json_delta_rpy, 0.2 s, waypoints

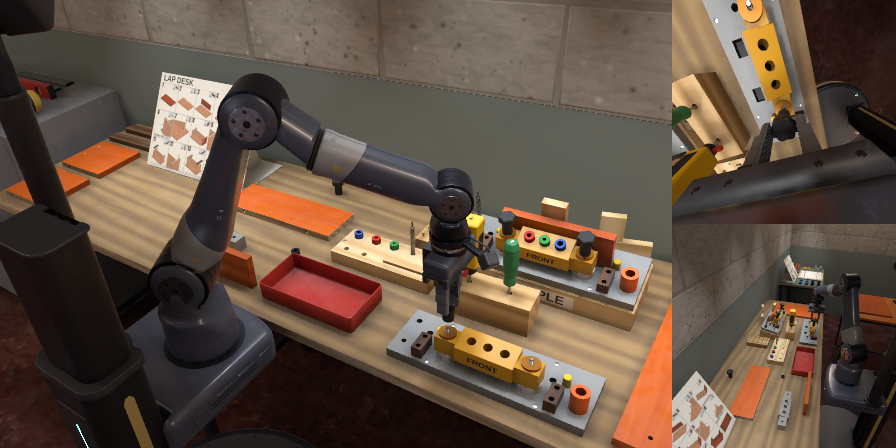R 289 -427 154, 0 1 -100, -100 -1 0, 34. Base. Camera -489 -814 899, 65 53 -55, 58 -81 -9

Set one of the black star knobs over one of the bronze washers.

{"arm": {"position": {"x": 0.1, "y": 0.5, "z": -6.5}, "rotation": {"roll": -0.2, "pitch": 0.1, "yaw": 0.0}, "grip": 0.24}}
